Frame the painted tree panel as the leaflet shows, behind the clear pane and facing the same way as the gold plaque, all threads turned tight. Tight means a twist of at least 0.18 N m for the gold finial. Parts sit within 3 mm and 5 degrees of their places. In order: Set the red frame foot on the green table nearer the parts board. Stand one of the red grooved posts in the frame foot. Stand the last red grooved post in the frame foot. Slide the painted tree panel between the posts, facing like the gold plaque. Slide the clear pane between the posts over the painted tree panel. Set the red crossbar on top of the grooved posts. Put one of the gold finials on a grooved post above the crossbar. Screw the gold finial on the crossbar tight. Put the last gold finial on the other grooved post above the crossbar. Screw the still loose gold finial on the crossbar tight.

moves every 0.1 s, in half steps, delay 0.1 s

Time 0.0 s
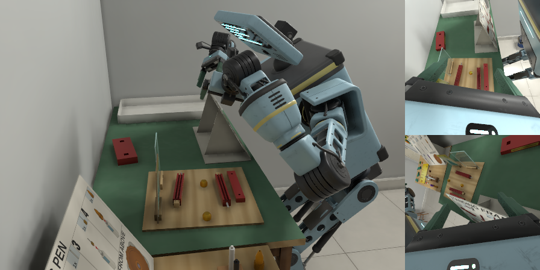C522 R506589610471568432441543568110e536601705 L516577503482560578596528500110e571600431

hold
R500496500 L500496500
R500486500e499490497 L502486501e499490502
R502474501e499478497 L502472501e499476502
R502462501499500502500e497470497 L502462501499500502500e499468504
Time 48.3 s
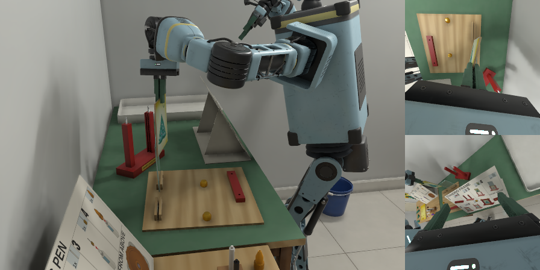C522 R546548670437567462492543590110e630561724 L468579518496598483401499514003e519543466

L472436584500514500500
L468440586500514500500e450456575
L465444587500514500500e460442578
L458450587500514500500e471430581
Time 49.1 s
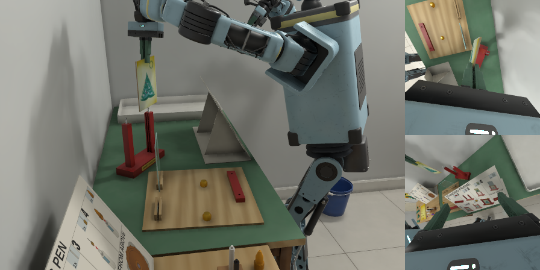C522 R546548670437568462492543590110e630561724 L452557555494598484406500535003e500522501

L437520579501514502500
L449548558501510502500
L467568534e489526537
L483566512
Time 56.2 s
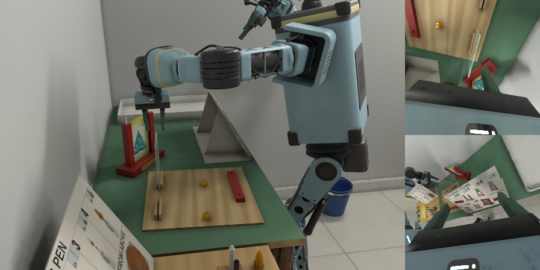C522 R546548670437567462492543590110e630561724 L461610531501600508401501490042e514546471

L499548503
L499538503
L500522500
L500508500
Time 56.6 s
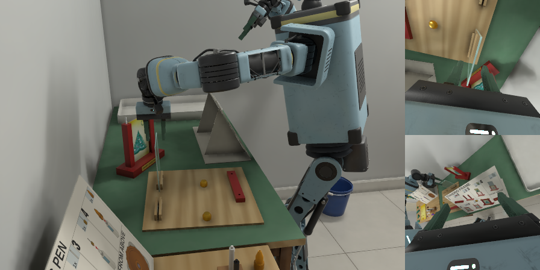C522 R546548670437567462492543590110e630561724 L461619532499600508401500490042e513549472

hold
L500500500501500502460
L500498500501500502460
L500498500500500500460
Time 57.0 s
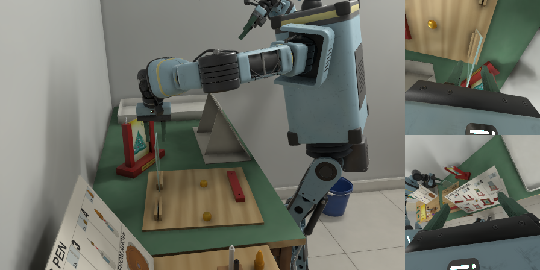C522 R546548670437567462492543590110e630561724 L461620532498600508401499490034e513549472

L500500500
hold
hold
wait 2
L500480500
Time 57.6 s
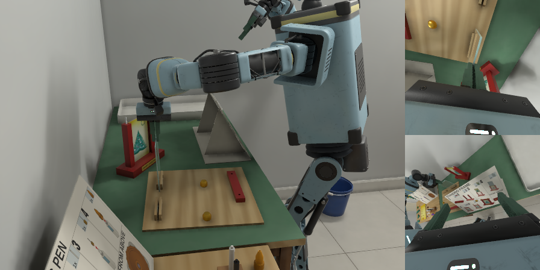C522 R546548670437567462492543590110e630561724 L461619532498600508401499490003e513549472

L500460500
L499444503500504500500
L496438508500508500500e500480500
L488426523500512500500e488472514
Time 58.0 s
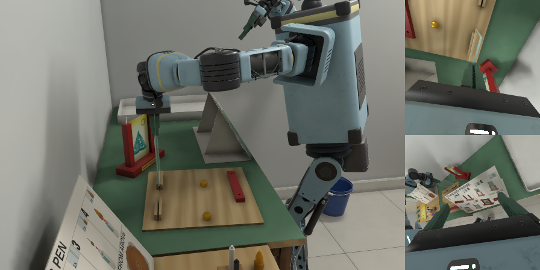C522 R546548670437567462492543590110e630561724 L461612532499600508400499491003e514548471

L480416538500516500500
L475412548500520500500
L473416553500520500500
L470420558500520500500
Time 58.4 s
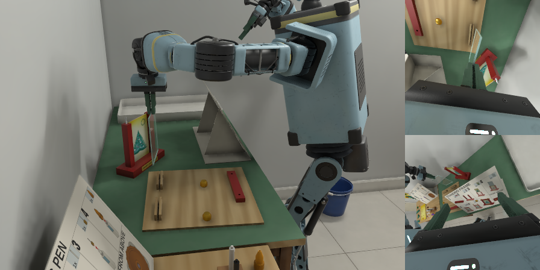C522 R546548670437567462492543590110e630561724 L457595539500600508400499503003e509542477

L467422563500520500500
L466424563498520501500e468460571
L466426565498522501500e470458579
L465430568501524502500e472462584
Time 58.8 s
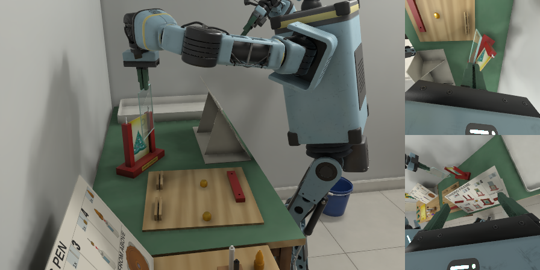C522 R546548670437568462492543590110e630561724 L450577552501600507402500518003e501534491

L464438570501524502500e476468589
L466464565500526500500e480480588
L471490555500524500500e486492574
L483516533501516502500
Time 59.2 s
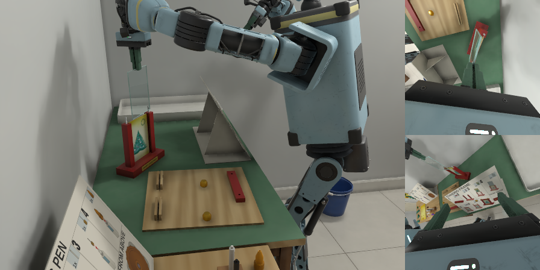C522 R546548671437568462492543590110e630561724 L443565567503600507407500536003e496527511

L493530511
L499520498
L501506497500500500500
hold
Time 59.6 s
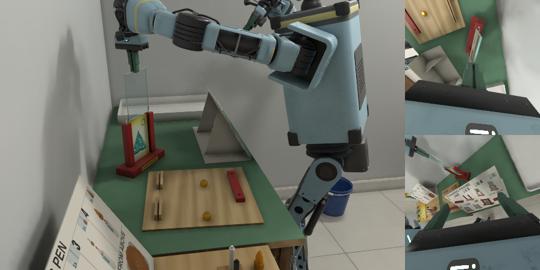C522 R546548670437568462492543590110e630561724 L440569571502600507410499543003e494529515

hold
L499506503
L497510503503500501500
L498508501
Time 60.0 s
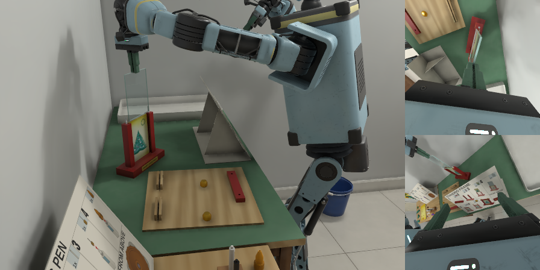C522 R546548671437567462492543590110e630561724 L440569571502600507410499543003e494529515

hold
hold
hold
L498502501
L498504501
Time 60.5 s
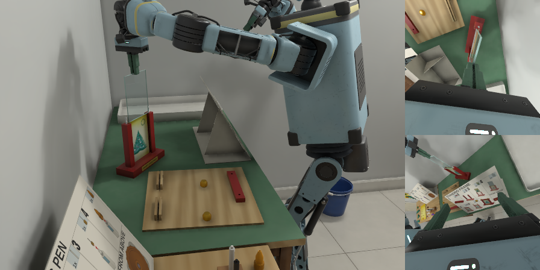C522 R546548670437567462492543590110e630561724 L440571571502600508410498543003e494530514

L500506500
L500506500
L500506500
L500508500
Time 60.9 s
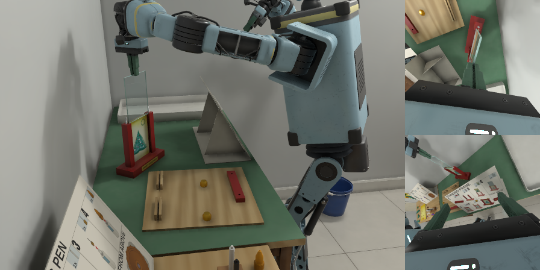C522 R546548670437567462492543590110e630561724 L440572571502600508410498543003e494530514

L500510500
L500510500
L500506500
hold
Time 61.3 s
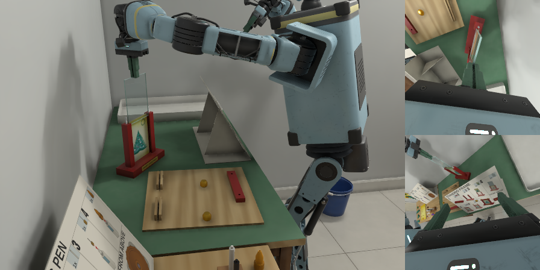C522 R546548670437567462492543590110e630561724 L440574571502600508410498543003e494531514

L501500502
hold
hold
L502518499
L501540497
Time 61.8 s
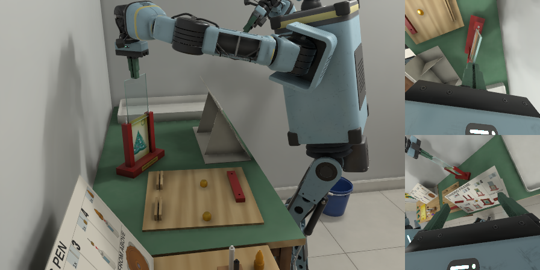C522 R546548670437567462492543590110e630561724 L440575572502600508410498543003e494532514

L501558497
L500568500e499524490
L500576500e498526492
L500578500500502500500e498532494
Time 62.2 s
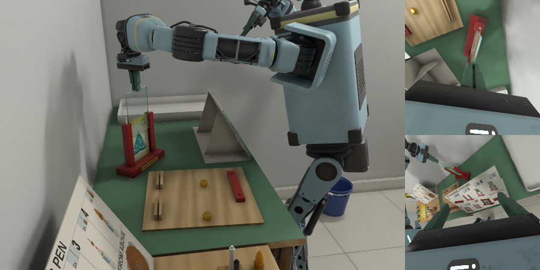C522 R546548670437567462492543590110e630561724 L440588571502600508410498543003e493537512

L500582500e497534497
L500578500e497532499
L502566499e498528501
L500546500
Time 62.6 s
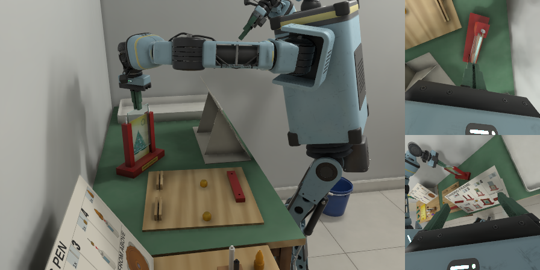C522 R546548670437568462492543590110e630561724 L440606571502600508410498544003e493544512

L500532500
L500524500
L500512500
hold
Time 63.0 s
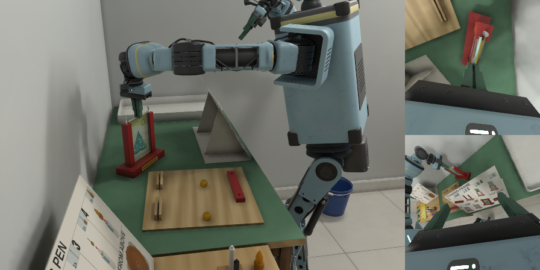C522 R546548670437567462492543590110e630561724 L440613571502600508410498544003e492548512

hold
L500498500500500500539
hold
L500500500
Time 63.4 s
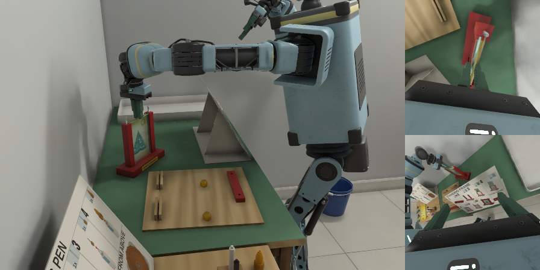C522 R546548670437567462492543590110e630561724 L440612571502600508410498544017e492548512

hold
hold
hold
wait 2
L500478500
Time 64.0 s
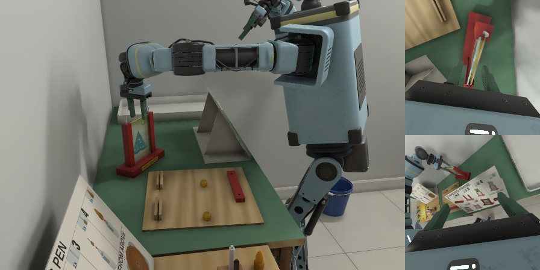C522 R546548670437567462492543590110e630561724 L440613571502600508410498544042e492548512

L505462496498498501500
L533470485492490502500
L562496472486484502505
L582514461486482502500e517488442
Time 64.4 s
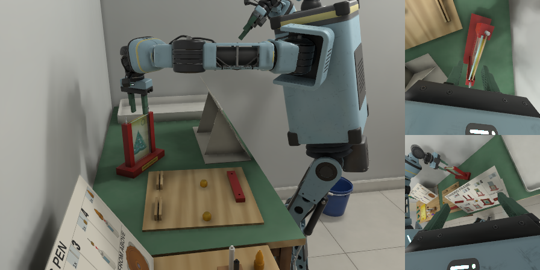C522 R546548671437567462492543590110e630561724 L443607570501600505409499541042e493545509

L592528458486482502500e519492441
L595534455485484500500e520502445
L595538455487484500505e520508452
L593536456487486500500
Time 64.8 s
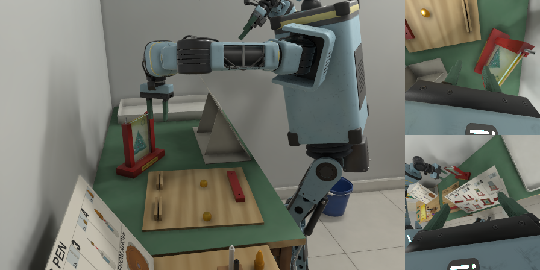C522 R546548670437567461492543590110e630561724 L462613561499600494404500529047e497544496

L595538455487486500500
L592540454489486499500
L590540453490486501505
L590544453488486502500e516514472
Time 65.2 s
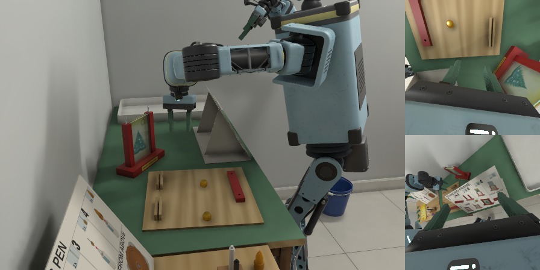C522 R546548671437567461492543590110e630561724 L483621552499599486402501518052e502547487

L588546453487486500500e512514479
L584548453487486500500
L583552451488484502500
L583552451488484502500
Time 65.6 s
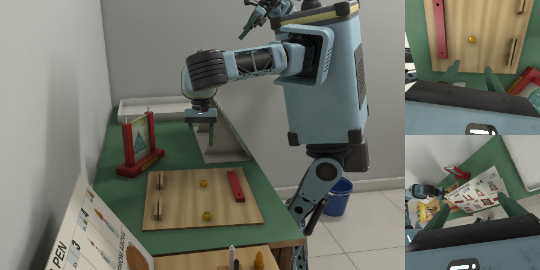C522 R546548671437567462492543590110e630561724 L502631541500597477400502507057e506551481

L583550451487486500500
L585542450487486500500
L579534452488486502500
L557530463490488501500
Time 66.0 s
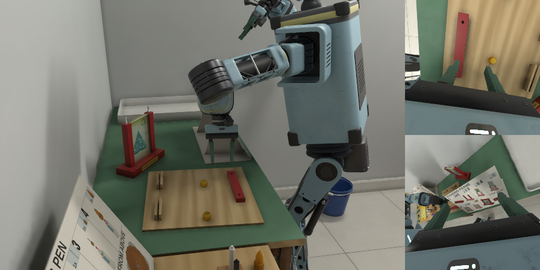C522 R546548670437567462492543590110e630561724 L520642530502595468400501495057e508558478

L533528479494494500500
L514516491
hold
L502500499500498500500
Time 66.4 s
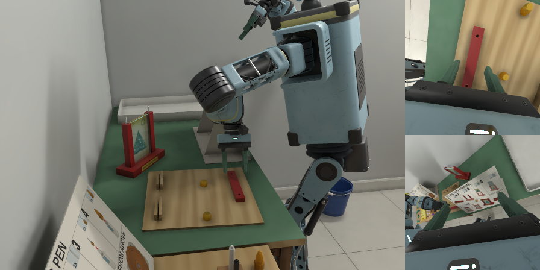C522 R546548670437567462492543590110e630561724 L529648525503593464401499490057e509562478

hold
hold
L497518499
L499536496
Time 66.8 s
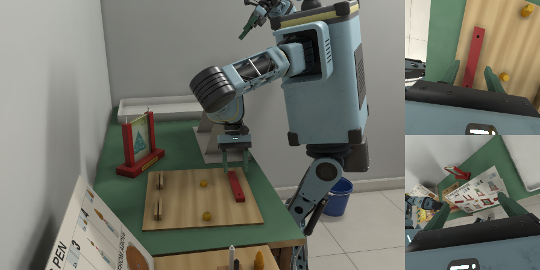C522 R546548670437567462492543590110e630561724 L529648525504593464401499489057e509562478

L500542494
L500540494
L501536496
L501528496
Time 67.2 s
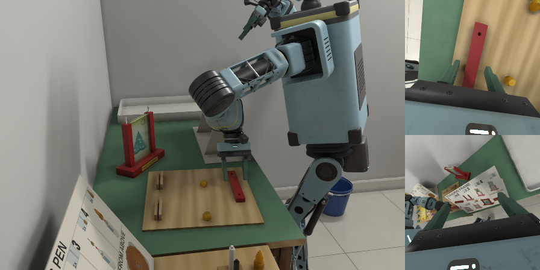C522 R546548670437567462492543590110e630561724 L529656524504593463401499489057e508565480

L499516498
hold
L500500500
L500500500500500500460
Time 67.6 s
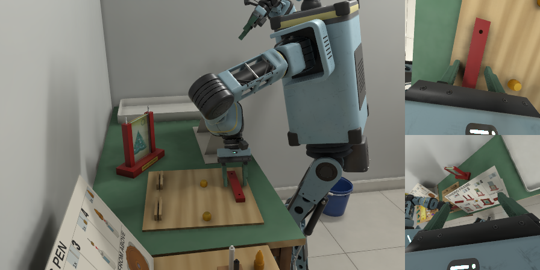C522 R546548670437567462492543590110e630561724 L529660523504593464401499489057e508567481

L500500500500500500460
L500500500500500500460
L500500500500500500460
L500500500500500500470
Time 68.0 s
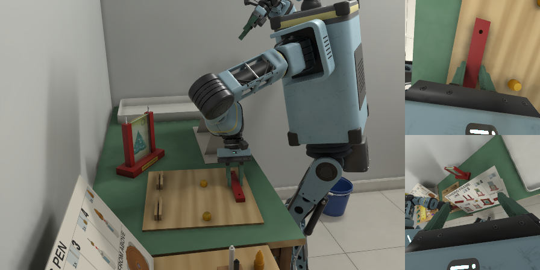C522 R546548670437567462492543590110e630561724 L529660523504593464401499489029e508567481

hold
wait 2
L498480501
L490458503500504500500
L467446515500508500500
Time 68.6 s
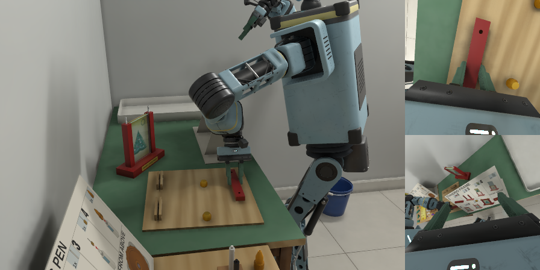C522 R546548670437567462492543590110e630561724 L529657523504593464401500489029e509566480

L444444528500510500500
L432440536500512500500
L429436539500514500500
L430432539500514500500
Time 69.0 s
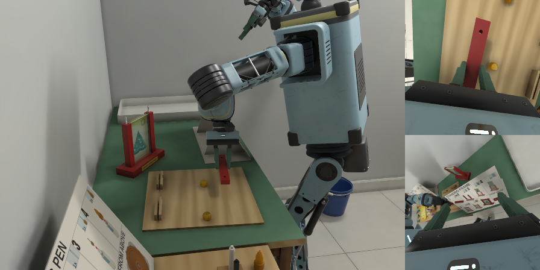C522 R546548670437567462492543590110e630561724 L517644529500593464400499497029e508560480

L430432539498512501500
L429434539498512501500e479464528
L427436542500512500500
L425438543500512500500
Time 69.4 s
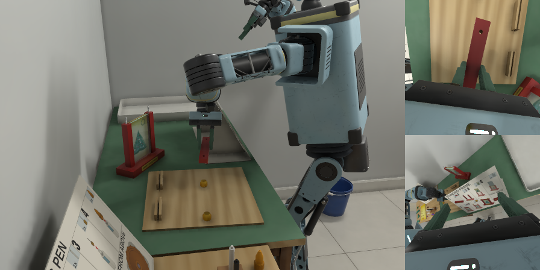C522 R546548670437567462492543590110e630561724 L501629538497593463400499507029e504553484

L425444543500512500500
L423446543500512500500
L420446544501512502500e480472542
L420450544501512502500e481472546
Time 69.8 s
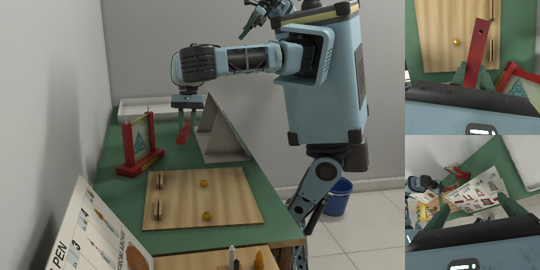C522 R546548670437568462492543590110e630561724 L484616547494593464401500516029e500548492

L420450544500512500500e482476548
L418450545500514500500e483478552
L418456545499514503500e484480555
L416456547501514502500e485480559
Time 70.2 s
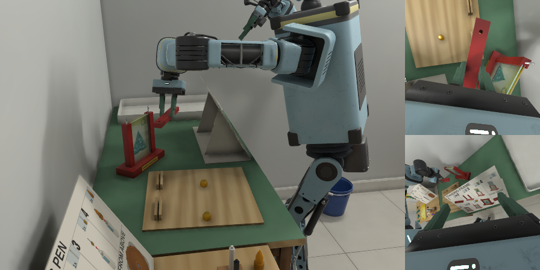C522 R546548670437568462492543590110e630561724 L466606557491593465403500526029e495542502

L416460547501514502500e486484563
L415466548501514502500e488490569
L416474546501516502500e491494572
L432498536501516502500
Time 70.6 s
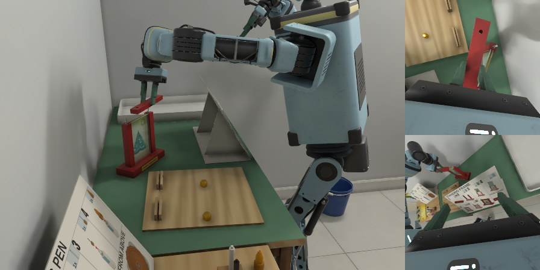C522 R546548670437567462492543590110e630561724 L448597567487593466407500536029e492539516

L455522525501512502500
L478536511499508503500
L492536502
L498524501
